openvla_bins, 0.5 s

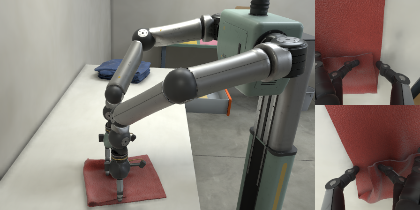R -190 241 1394, -4 91 41, 13 41 -90, 44, tips 0 -29 145, 23 103 129, 0 33 148, -23 100 131. L -142 324 1209, -5 91 41, 14 41 -90, 39, tips 0 29 145, 23 -102 129, 0 -27 146, -23 -100 131. Base. Camera 1625, 5 -91 -41

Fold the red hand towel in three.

128 129 132 128 128 128 81 128 129 128 128 128 128 128 122 127 128 128 128 128 131 128 128 128 128 77 128 128 128 128 128 128 128 128 128 128 128 128 128 128 128
